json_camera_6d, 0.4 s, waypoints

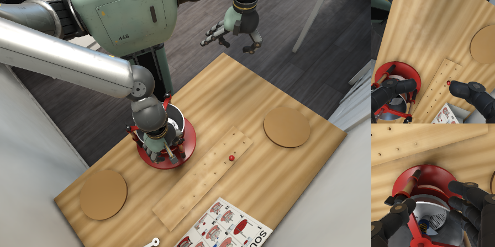R -64 79 701, 8 43 90, -82 54 -18, 45, tips 0 -33 145, 23 29 147, 0 29 146, -23 29 147. L 158 -234 677, 7 43 90, 91 33 -23, 40, tips 0 29 129, 23 -102 129, 0 -28 130, -23 -102 129. Base. Camera 873, -7 -43 -90
{"right": {"position": [-0.064, 0.079, 0.701], "rotation": [0.562, 0.728, -0.394, -0.824, 0.537, -0.184], "gripper": 0.045, "thumb": [0.000, -0.033, 0.145], "index": [0.023, 0.029, 0.147], "middle": [0.000, 0.029, 0.146], "ring": [-0.023, 0.029, 0.147]}, "left": {"position": [0.158, -0.234, 0.677], "rotation": [0.400, -0.839, 0.368, 0.914, 0.334, -0.231], "gripper": 0.040, "thumb": [0.000, 0.029, 0.129], "index": [0.023, -0.102, 0.129], "middle": [0.000, -0.028, 0.130], "ring": [-0.023, -0.102, 0.129]}, "base": [0.000, 0.000, 0.000]}

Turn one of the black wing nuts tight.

{"right": {"position": [-0.052, 0.055, 0.711], "rotation": [0.695, 0.625, -0.355, -0.715, 0.654, -0.249], "gripper": 0.041, "thumb": [0.000, -0.030, 0.144], "index": [0.023, 0.029, 0.147], "middle": [0.000, 0.029, 0.147], "ring": [-0.023, 0.029, 0.146]}, "left": {"position": [0.158, -0.235, 0.677], "rotation": [0.400, -0.839, 0.368, 0.914, 0.334, -0.232], "gripper": 0.040, "thumb": [0.000, 0.029, 0.128], "index": [0.023, -0.102, 0.130], "middle": [0.000, -0.029, 0.131], "ring": [-0.023, -0.103, 0.130]}, "base": [0.000, 0.000, 0.000]}
